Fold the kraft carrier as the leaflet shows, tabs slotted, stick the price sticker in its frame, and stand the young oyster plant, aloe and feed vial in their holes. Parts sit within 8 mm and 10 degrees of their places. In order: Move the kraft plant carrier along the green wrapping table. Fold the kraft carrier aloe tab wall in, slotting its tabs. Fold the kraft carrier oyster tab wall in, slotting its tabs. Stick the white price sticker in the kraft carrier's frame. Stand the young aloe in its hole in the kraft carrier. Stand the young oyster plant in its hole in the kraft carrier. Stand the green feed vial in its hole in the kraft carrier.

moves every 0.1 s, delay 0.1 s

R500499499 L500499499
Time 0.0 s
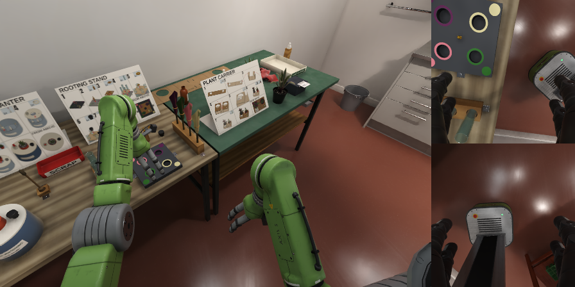C546 R528653315499600501600501508126t518426647i518574647m482574647r482426647e547619245 L433646366505600504574499433126t518574647i518426647m482426647r482574647e440609291 E494545

R500497499 L500496499
R500491499e500491501 L500490499e500491501
R500482499e500483501 L500482499e500483501
R500474499e500476501 L500475498e500477501
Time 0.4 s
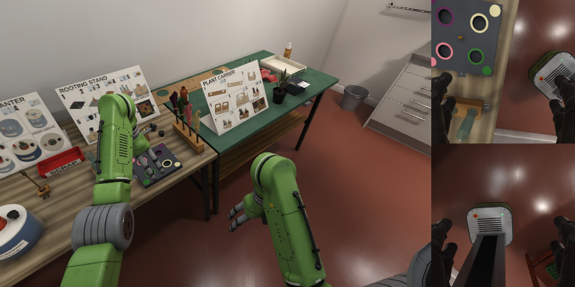C546 R528652315499600501600501508126t518426647i518574647m482574647r482426647e547619245 L433646366505600504574499433126t518574647i518426647m482426647r482574647e440609291 E494545

R501474498e500475501 L500473498e500475501
R501475498e500475501 L500474498e500475501
R500476499e500476501 L501475499e500476501
R500477499e500477501 L501477499e500477501
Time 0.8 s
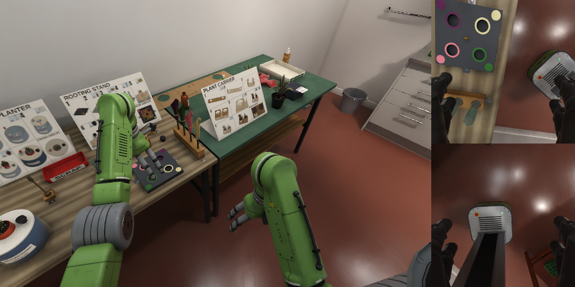C546 R528652315499600501600501508126t518426647i518574647m482574647r482426647e547619245 L433645366505600504574499433126t518574647i518426647m482426647r482574647e440609292 E494545

R500481499e500481501 L500481499e500480500
R500489499e500489501 L500490499e500487499
Le500495499
hold
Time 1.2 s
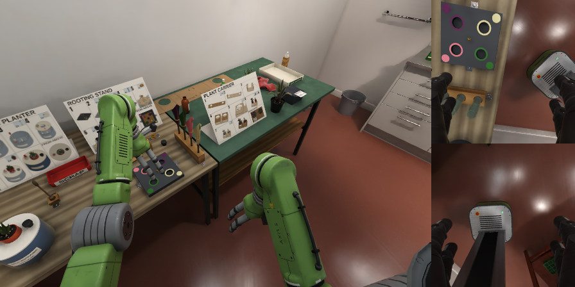C546 R528653315499600501600501508126t518426647i518574647m482574647r482426647e547619245 L433646366505600504574499433126t518574647i518426647m482426647r482574647e440608291 E494545

hold
R501499499
hold
B500499500
B501496501
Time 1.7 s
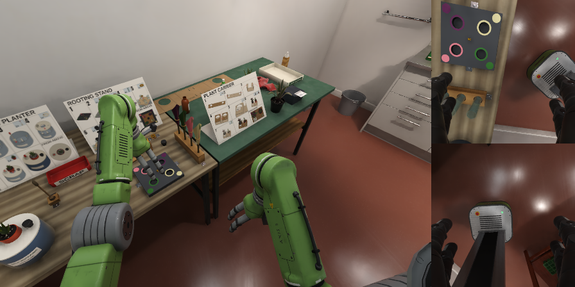C546 R528652315499600501600501508126t518426647i518574647m482574647r482426647e547618245 L433646366505600504574499433126t518574647i518426647m482426647r482574647e440608291 E494545

B501493502
B502489503
B502486504
B503482505
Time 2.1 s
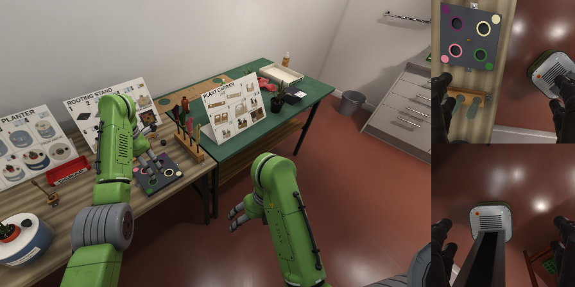C546 R529652315499600501600501508126t518426647i518574647m482574647r482426647e548618245 L433646366505600504574499433126t518574647i518426647m482426647r482574647e441608292 E494545

B503479505
B504475506
B505472507
B506469508
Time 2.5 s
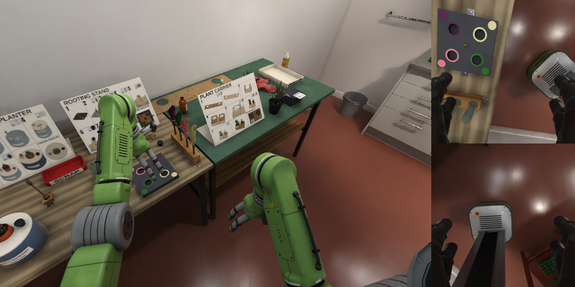C546 R529652315499600501600501508126t518426647i518574647m482574647r482426647e547618245 L433646366505600504574499433126t518574647i518426647m482426647r482574647e441608292 E494545

B506466509
B506462510
B506459511
L502498498 B507456511
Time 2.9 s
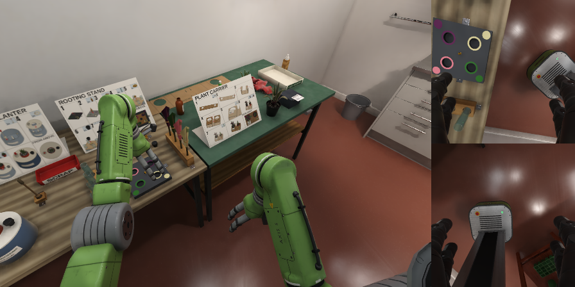C546 R529652315499600501600501508126t518426647i518574647m482574647r482426647e547618245 L433646366505600504574499433126t518574647i518426647m482426647r482574647e441608291 E494545

B508454512
B509451513
B509448514
B509446514
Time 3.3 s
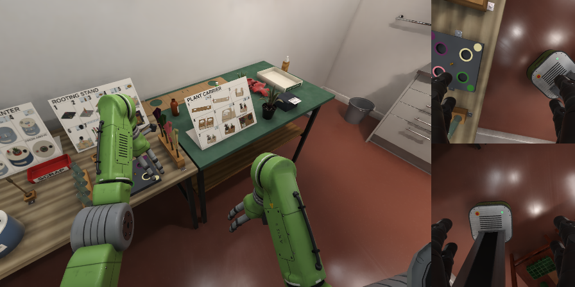C546 R528652315499600501600501508126t518426647i518574647m482574647r482426647e547618245 L433646366505600504574499433126t518574647i518426647m482426647r482574647e440608292 E494545

B509443515
B510441515
B511439516
B511437516
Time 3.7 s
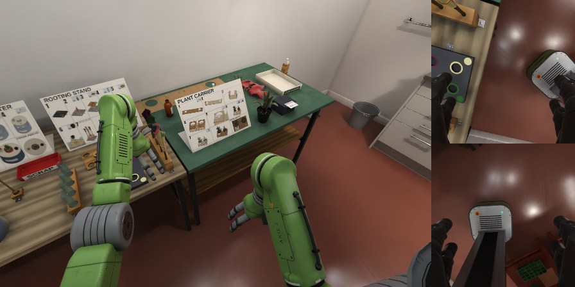C546 R529652315499600501600501508126t518426647i518574647m482574647r482426647e547618245 L433646366505600504574499433126t518574647i518426647m482426647r482574647e441608291 E494545

B511435517
B511434517
B512433518
B512431518
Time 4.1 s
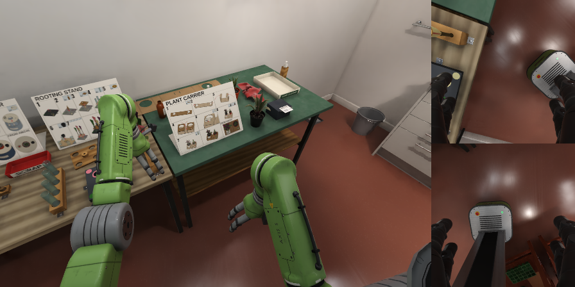C546 R528652315499600501600501508126t518426647i518574647m482574647r482426647e547618245 L433646366505600504574499433126t518574647i518426647m482426647r482574647e440608292 E494545

B513429519
B513428519
B513428519
B512427519
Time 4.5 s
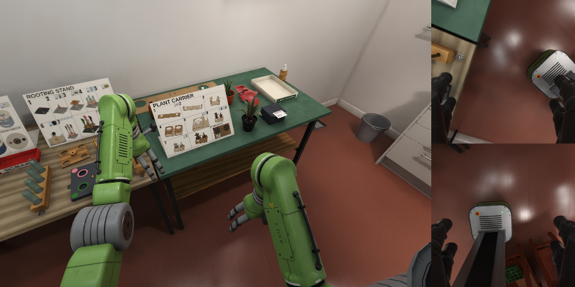C546 R528652315499600501600501508126t518426647i518574647m482574647r482426647e547618245 L433646366505600504574499433126t518574647i518426647m482426647r482574647e440608292 E494545

B513427519
B513426519
B513426519
B513426519
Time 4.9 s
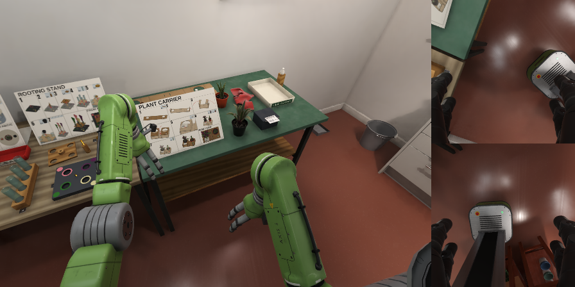C546 R528652315499600501600501508126t518426647i518574647m482574647r482426647e547618245 L433646366505600504574499433126t518574647i518426647m482426647r482574647e440608292 E494545

B513426519
B513426519
B513427519
B513428519
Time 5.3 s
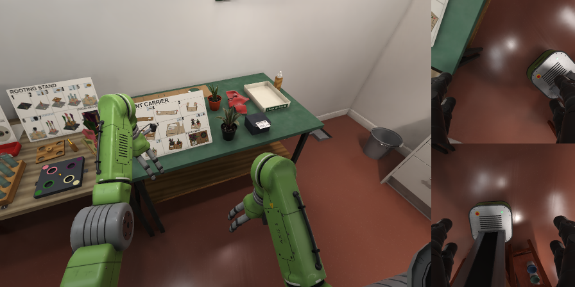C546 R528652315499600501600501508126t518426647i518574647m482574647r482426647e547618245 L433646366505600504574499433126t518574647i518426647m482426647r482574647e440608291 E494545

B512429519
B512429519
B512430518
B512432518
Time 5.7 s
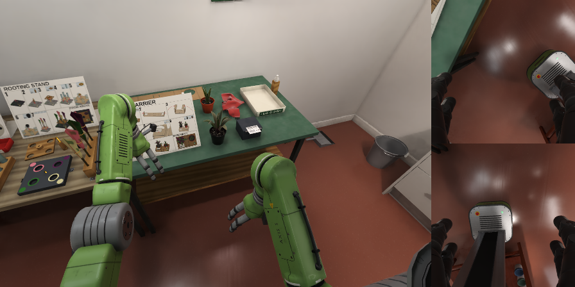C546 R528652315499600501600501508126t518426647i518574647m482574647r482426647e547618245 L433646366505600504574499433126t518574647i518426647m482426647r482574647e440608291 E494545

B512434517
B512435517
B511436516
B510439516
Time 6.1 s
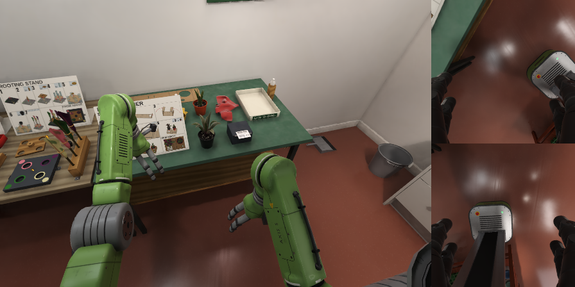C546 R528652315499600501600501508126t518426647i518574647m482574647r482426647e546618245 L433646366505600504574499433126t518574647i518426647m482426647r482574647e440608292 E494545

B510441515
B510443515
B509445515
B509448514
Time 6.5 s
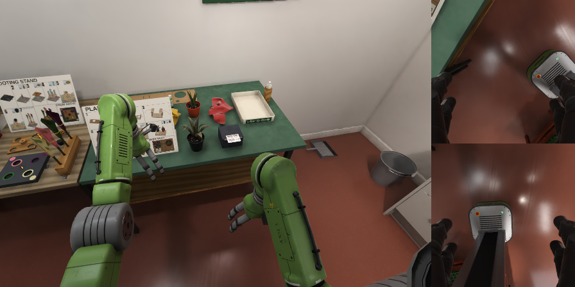C546 R528652315499600501600501508126t518426647i518574647m482574647r482426647e546618245 L433646366505600504574499433126t518574647i518426647m482426647r482574647e440608291 E494545

B508451513
B508453512
B507456511
B507459511
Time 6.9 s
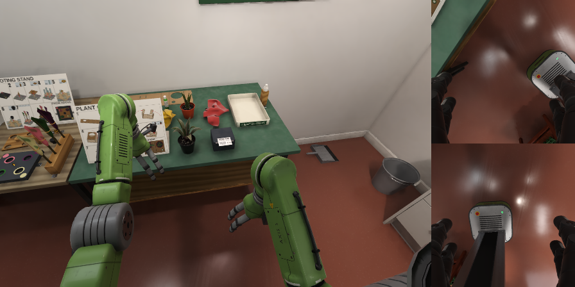C546 R528652315499600501600501508126t518426647i518574647m482574647r482426647e546618244 L433646366505600504574499433126t518574647i518426647m482426647r482574647e440608291 E494545

B507462510
B506465509
B505468508
B505472507
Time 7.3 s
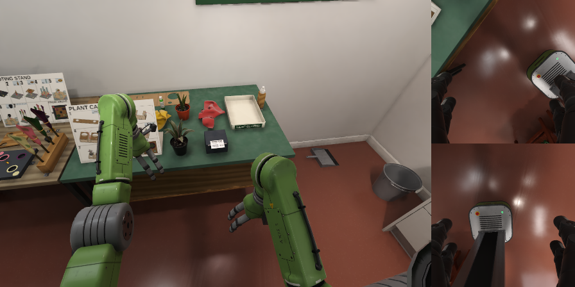C546 R528652315499600501600501508126t518426647i518574647m482574647r482426647e546618245 L433646366505600504574499433126t518574647i518426647m482426647r482574647e440608291 E494545

B504475507
B504478506
B503481505
B503485504
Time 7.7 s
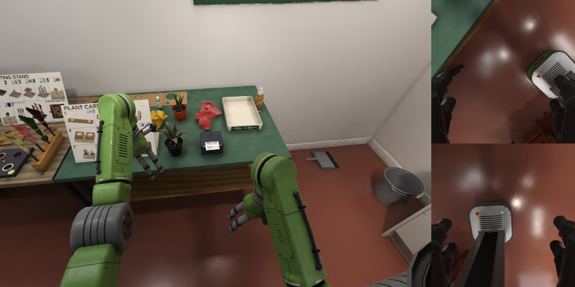C546 R528652315499600501600501508126t518426647i518574647m482574647r482426647e546618244 L433646366505600504574499433126t518574647i518426647m482426647r482574647e440608291 E494545

B501489503
B501493502
B500496501
R498499498
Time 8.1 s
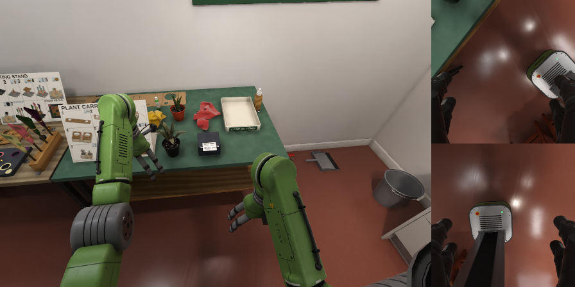C546 R528652315499600501600501508126t518426647i518574647m482574647r482426647e546618244 L433646366505600504574499433126t518574647i518426647m482426647r482574647e439608291 E494545

hold
hold
hold
hold
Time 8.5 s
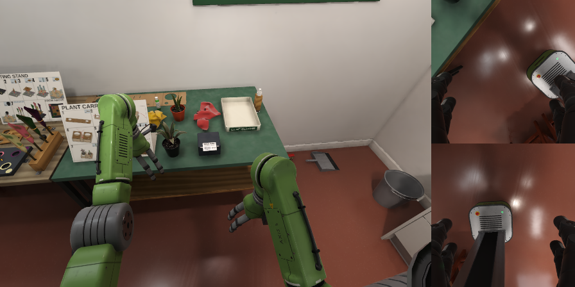C546 R528652315499600501600501508126t518426647i518574647m482574647r482426647e547618245 L433646366505600504574499433126t518574647i518426647m482426647r482574647e440608291 E494545

hold
hold
L498500499500501502500
L493502499501503504500
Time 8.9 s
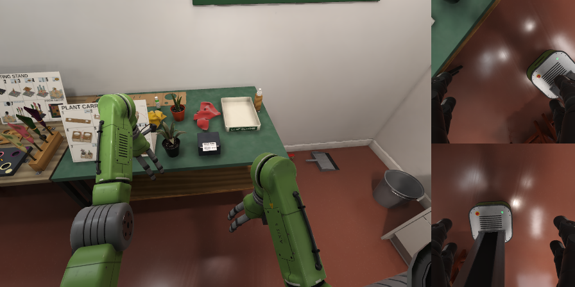C546 R528652315499600501600501508126t518426647i518574647m482574647r482426647e547618244 L433646366505600504574499433126t518574647i518426647m482426647r482574647e440608291 E494545

L488504499501506507500
L482505500501509510500
L478505500501512513500
L473505501501514516500
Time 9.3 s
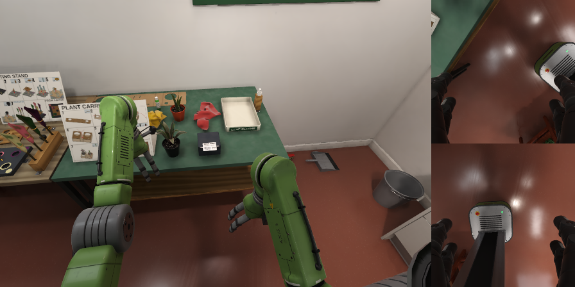C546 R528652315499600501600501508126t518426647i518574647m482574647r482426647e547618245 L428647367496600505568506427126t518574647i518426647m482426647r482574647e440609291 E494545

L469504501500517519500
L465502501499520523500
L462498502498522526500
L459494502495524529500
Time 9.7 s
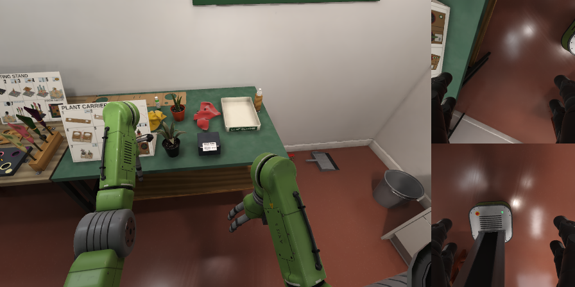C546 R528652315499600501600501508126t518426647i518574647m482574647r482426647e547618245 L415649368472596508546521414126t518574647i518426647m482426647r482574647e441612289 E494545

L458488503492526532500e504514492
Re500499501 L459482505489528535500e505517492
L462475506486529538500
L466466507482529541500
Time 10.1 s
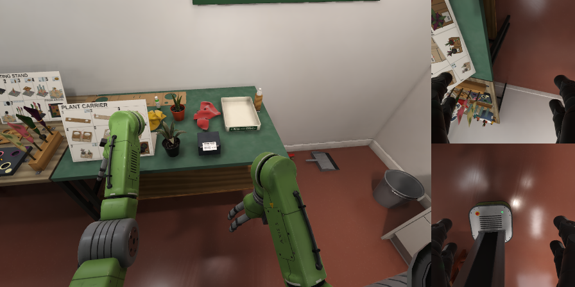C546 R528652315499600501600501508126t518426647i518574647m482574647r482426647e547618245 L397644370439578516502521402126t518574647i518426647m482426647r482574647e443616286 E494545

L473461508478529544500
L483454511475529548500e506518485
L494450513471527551500e506520484
Re500500501 L506449515468525554500e505519483
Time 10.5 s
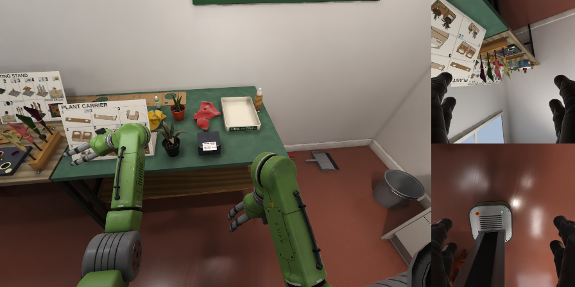C546 R528652315499600501600501508126t518426647i518574647m482574647r482426647e547617245 L384627374413539530460479411126t518574647i518426647m482426647r482574647e445622280 E494545

L520449517465522557500e505516482
L534452518464519560500e504516481
L547456520465517562500e504515481
Re500499501 L557463521467514562500e503515483
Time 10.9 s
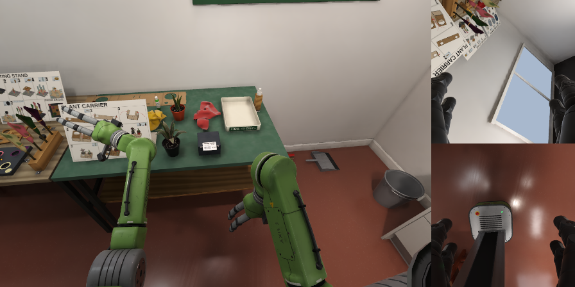C546 R528652315499600501600501508126t518426647i518574647m482574647r482426647e547617245 L391605382415489552480416450126t518574647i518426647m482426647r482574647e447628274 E494545

L564471522470513562500e502512486
L568477523473512560500e501508490
L568484523477512557500e500506494
L566488522481512553500e499503500
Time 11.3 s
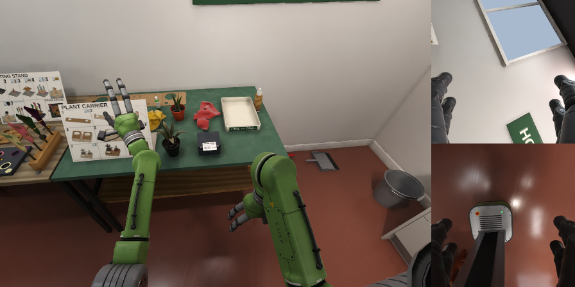C546 R528652315499600501600501508126t518426647i518574647m482574647r482426647e547617245 L417592392451460577552415488126t518574647i518426647m482426647r482574647e448633268 E494545

L561493521484513549500
L555496519486514546500
L548500516486514542500
L541504513486512540500
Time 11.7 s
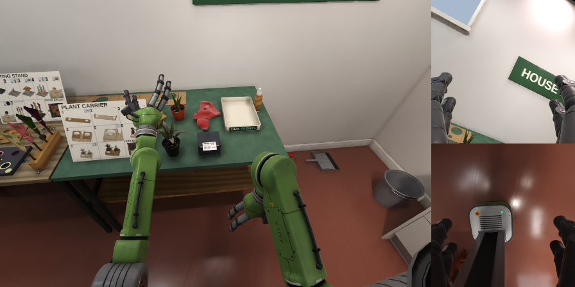C546 R528652315499600501600501508126t518426647i518574647m482574647r482426647e547617245 L443589402495461592594466491126t518574647i518426647m482426647r482574647e447633270 E494545

L534508510487512538500
L527513507487511537500
L519516504486510536500
Re500499501 L510519501486508535500e496491516
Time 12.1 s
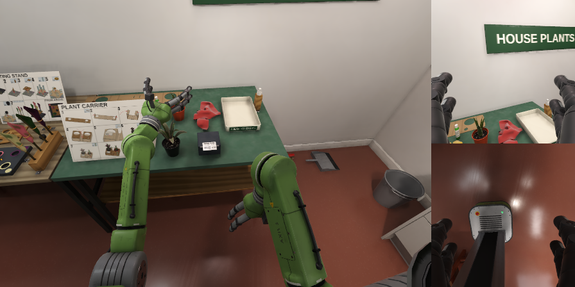C546 R528652315499600501600501508126t518426647i518574647m482574647r482426647e547617245 L458594407525484596596516478126t518574647i518426647m482426647r482574647e446631275 E494545

L502522498486507534500e495492514
L495523496486506533500e495491514
L489522493486506531500e496490514
L484521491486505529500e496491514
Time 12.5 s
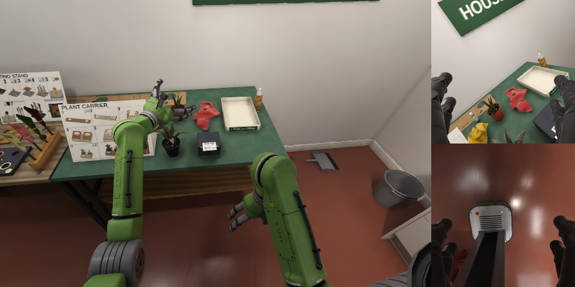C546 R528652315499600501600501508126t518426647i518574647m482574647r482426647e547618245 L460604407534517593576553463126t518574647i518426647m482426647r482574647e444627280 E494545

L480518489486504528500e496490512
L477516488486503527500e497490512
L474514487487502525500e497491512
L473511486488501522500e497492509
